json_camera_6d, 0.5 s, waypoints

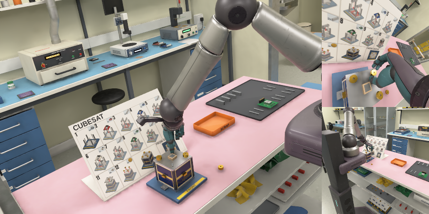R 40 149 1117, 13 90 42, -4 -41 91, 27, tips 15 26 124, 23 68 125, 6 68 125, -10 40 66, -21 39 59. Base. Camera 1585, -14 -90 -41
{"arm": {"position": [0.040, 0.149, 1.117], "rotation": [-0.991, 0.136, 0.013, -0.045, -0.415, 0.909], "gripper": 0.027, "thumb": [0.015, 0.026, 0.124], "index": [0.023, 0.068, 0.125], "middle": [0.006, 0.068, 0.125], "ring": [-0.010, 0.040, 0.066], "little": [-0.021, 0.039, 0.059]}, "base": [0.000, 0.000, 0.000]}

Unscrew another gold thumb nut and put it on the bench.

{"arm": {"position": [0.040, 0.150, 1.118], "rotation": [-0.315, -0.352, 0.882, 0.938, -0.256, 0.233], "gripper": 0.027, "thumb": [0.016, 0.025, 0.124], "index": [0.024, 0.068, 0.125], "middle": [0.006, 0.069, 0.125], "ring": [-0.010, 0.040, 0.066], "little": [-0.021, 0.039, 0.059]}, "base": [0.000, 0.000, 0.000]}
